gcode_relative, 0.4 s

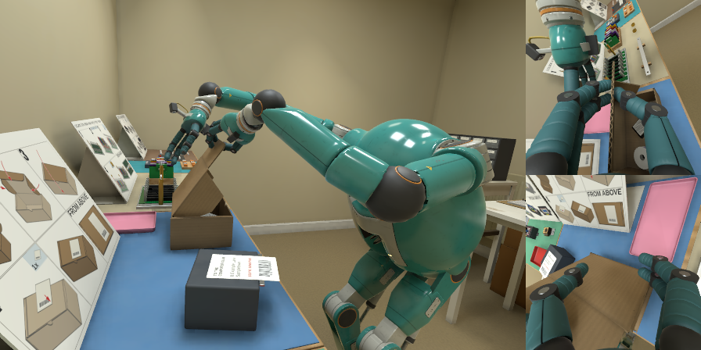R 703 -128 206, 45 49 -74, 31 -87 -39, 72, tips 0 -45 146, 12 43 147, -12 44 147. L 603 -95 242, 27 -86 -44, -78 7 -62, 0, tips 0 7 145, 12 -9 146, -12 -7 147. Base. Camera 775 679 325, -37 -91 -20, -93 36 7

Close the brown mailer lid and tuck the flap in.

T1 G91 G1 X31.3 Y31.8 Z-74.3 A5.4 B7.9 C4.7 S72.2
